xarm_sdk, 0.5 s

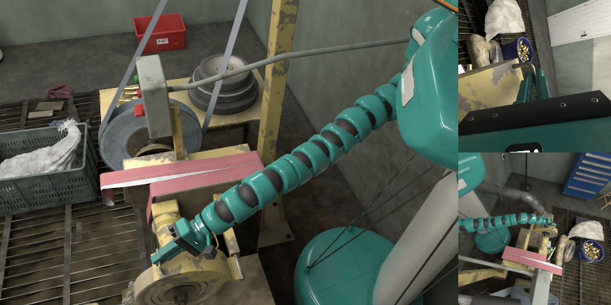R 524 626 875, 50 76 -42, 29 31 90, 8. Camera 159 936 1755, 33 -60 -73, -87 -50 2
arm.set_servo_cartesian([524.2, 626.0, 874.7, 115.1, -3.9, 144.9])
arm.set_gripper_position(59)

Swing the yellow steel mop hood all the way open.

arm.set_servo_cartesian([500.9, 603.8, 910.4, 115.3, -4.2, 143.8])
arm.set_gripper_position(0)
